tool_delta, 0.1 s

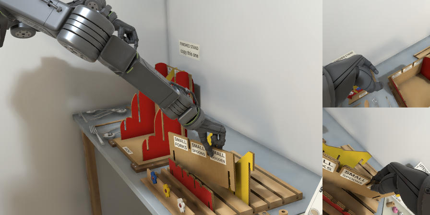R 112 485 1087, 9 100 2, 89 -9 44, 0, tips 11 33 105, 22 43 106, 8 46 105, -8 34 49, -18 33 44. L -133 280 1605, 13 95 -27, -91 1 -42, 14, tips 12 -21 105, 13 -58 105, 6 -36 62, -9 -34 56, -18 -33 50. Base. Camera 612, -2 31 95, 100 6 0

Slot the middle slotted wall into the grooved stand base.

R515499439500500500500t508534481i494485493m496485491r500501499l500501499 L500500500500500500499t500500500i500500500m500500500l500500500 B500500500
